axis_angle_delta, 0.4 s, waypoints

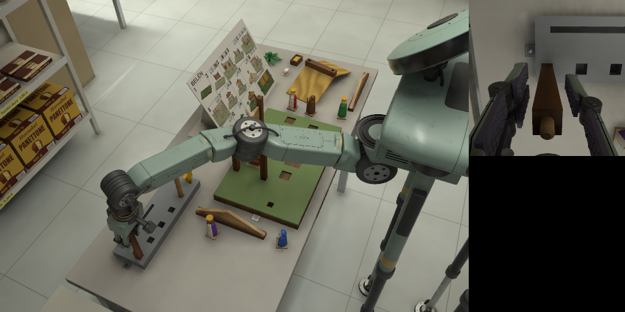R 760 463 131, 18 0 -98, 1 -100 0, 40. Base. Camera 164 861 1142, 34 -57 -74, -89 -45 -7

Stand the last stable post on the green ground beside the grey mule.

position: 0.0 0.0 -0.2; rotation: 0.83 -0.52 0.21 0.1; gripper: 0.0
